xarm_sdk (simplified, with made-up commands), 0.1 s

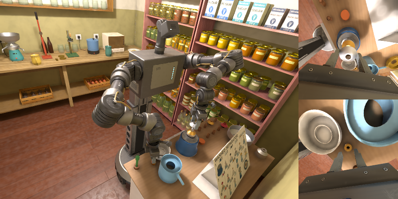R 425 -267 915, 4 9 -99, 90 -43 0, 35. L 453 5 1079, 0 0 -100, 85 -53 0, 53. Base. Camera 817 -680 1685, -64 54 -55, 59 80 11
right.set_servo_cartesian([425.2, -267.1, 914.5, 180.0, -5.9, 64.7])
right.set_gripper_position(271)
left.set_servo_cartesian([453.3, 4.9, 1079.1, 180.0, 0.0, 57.8])
left.set_gripper_position(408)
base.move(0.0, 0.0, 0.0)

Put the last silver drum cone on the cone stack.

right.set_servo_cartesian([425.3, -267.2, 914.3, 180.0, -5.9, 64.7])
left.set_servo_cartesian([454.4, 5.4, 1073.9, 180.0, 0.0, 57.8])
left.set_gripper_position(392)
